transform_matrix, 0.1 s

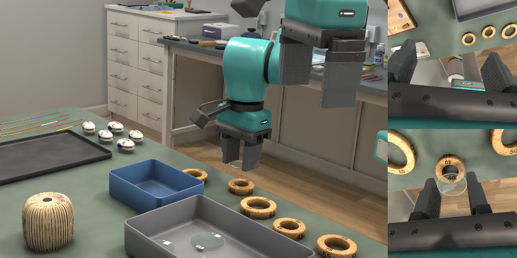R 611 -10 65, 0 0 -100, 46 -89 0, 39. L 666 332 294, 0 0 -100, 0 -100 0, 94. Camera 972 872 432, -27 -91 -31, -96 28 4
right matrix: 0.889 0.459 0.003 0.611 0.459 -0.889 0.004 -0.010 0.005 -0.002 -1.000 0.065; gripper: 0.039
left matrix: 1.000 0.000 0.000 0.666 0.000 -1.000 -0.001 0.332 0.000 0.001 -1.000 0.294; gripper: 0.094

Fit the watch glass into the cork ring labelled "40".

right matrix: 0.888 0.459 0.000 0.602 0.459 -0.888 0.005 -0.011 0.003 -0.004 -1.000 0.054; gripper: 0.037
left matrix: 1.000 0.000 0.000 0.666 0.000 -1.000 0.000 0.332 0.000 0.000 -1.000 0.294
